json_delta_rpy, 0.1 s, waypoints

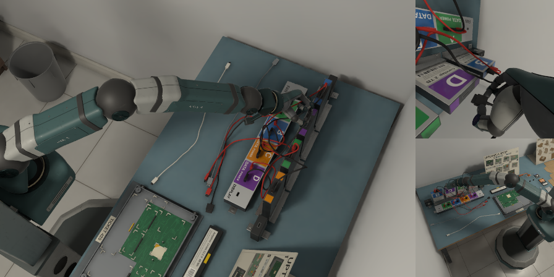R 610 -617 188, -1 -83 -56, 99 8 -13, 9, tips 18 30 107, 18 63 108, 6 45 63. Base. Camera -86 -764 1431, 36 28 -89, 49 -87 -7

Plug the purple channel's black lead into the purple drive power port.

{"arm": {"position": {"x": 0.0, "y": -0.1, "z": -14.1}, "rotation": {"roll": -0.2, "pitch": 0.2, "yaw": 0.0}, "grip": 0.00, "thumb": {"thumb_x": 0.6, "thumb_y": 8.9, "thumb_z": -3.6}, "index": {"index_x": 0.8, "index_y": -9.6, "index_z": -4.5}, "middle": {"middle_x": 0.0, "middle_y": 0.1, "middle_z": 0.0}}, "base": {"forward": -0.8, "left": 0.0, "turn_left": 0.0}}
